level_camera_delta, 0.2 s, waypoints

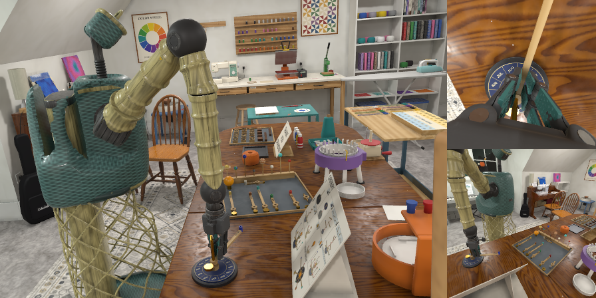R -72 737 1083, 0 100 0, 88 0 -48, 12. Base. Camera 1560, -2 32 95, 100 8 0

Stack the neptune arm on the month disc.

R500508500500500500488 B500500500
